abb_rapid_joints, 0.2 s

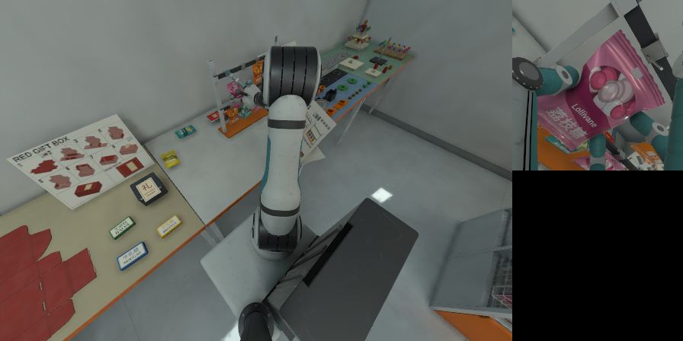R joints 45 25 110 -67 -49 132, 655 -355 311, 97 1 -25, 1 -100 0, 69, tips 0 -42 147, 108 -35 134, 25 34 146, -25 35 146, -108 -35 134. Torso joints 643. Base. Camera -5 135 799, 42 -39 -82, -68 -73 0
MoveAbsJ [45.5,25.4,109.5,-66.7,-49.3,132.1], vmax, fine, tool0;
g_MoveTo 68.8;
Set_thumb [0.0,-41.7,146.6];
Set_index [108.1,-35.1,133.6];
Set_middle [25.1,34.5,146.3];
Set_ring [-25.1,34.7,146.4];
Set_little [-108.0,-35.2,133.6];
Set_torso [643.4];
Set_base [0.0,0.0,0.0];

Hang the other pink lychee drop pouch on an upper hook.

MoveAbsJ [45.3,25.4,109.5,-66.2,-49.1,132.1], vmax, fine, tool0;
g_MoveTo 67.0;
Set_thumb [0.0,-40.7,146.5];
Set_index [110.2,-36.0,131.5];
Set_middle [25.1,34.1,146.1];
Set_ring [-24.9,34.5,146.2];
Set_little [-110.8,-36.1,130.8];
Set_base [0.0,-0.2,0.0];
